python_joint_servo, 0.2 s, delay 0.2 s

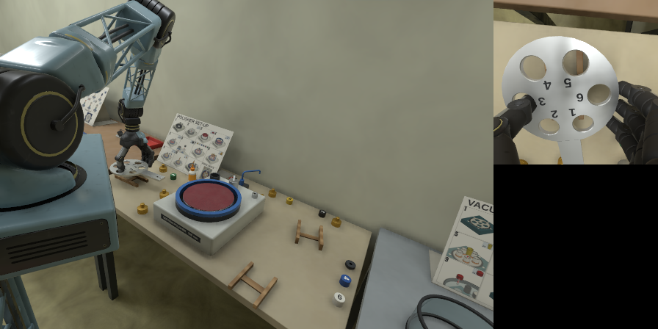R joints -52 65 28 86 138 -41 -107, 307 706 76, 0 0 -100, 89 46 0, 116, tips 0 -70 176, 30 67 178, 0 69 178, -30 60 178. Torso joints 646. Base. Camera 162 -456 630, 52 75 -41, 85 -51 13
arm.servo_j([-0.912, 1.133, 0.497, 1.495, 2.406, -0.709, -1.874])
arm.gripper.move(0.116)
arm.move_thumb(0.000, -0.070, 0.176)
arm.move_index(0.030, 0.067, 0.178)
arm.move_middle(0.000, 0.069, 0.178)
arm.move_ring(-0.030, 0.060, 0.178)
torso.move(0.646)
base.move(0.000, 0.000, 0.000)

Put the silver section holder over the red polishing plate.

arm.servo_j([-0.750, 1.037, 0.552, 1.687, 2.319, -0.679, -2.141])
arm.gripper.move(0.101)
arm.move_thumb(0.000, -0.044, 0.176)
arm.move_index(0.030, 0.053, 0.179)
arm.move_middle(0.000, 0.055, 0.179)
arm.move_ring(-0.030, 0.044, 0.178)
